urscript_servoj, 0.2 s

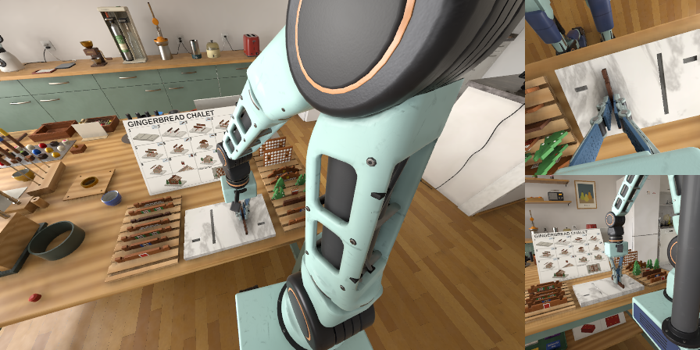R joints -7 8 14 134 -2 38 19, 338 116 843, 0 1 -100, -6 100 1, 7. Torso joints 250. Base. Camera -1 118 1387, 68 -15 -72, -21 -98 0
servoj([-0.1284, 0.1453, 0.2372, 2.3306, -0.0428, 0.6686, 0.3350])
rq_move(243)
set_torso([0.250])
set_base([0.000, 0.000, 0.0000])

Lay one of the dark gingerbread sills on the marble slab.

servoj([-0.1286, 0.1474, 0.2370, 2.3314, -0.0435, 0.6658, 0.3356])
rq_move(224)
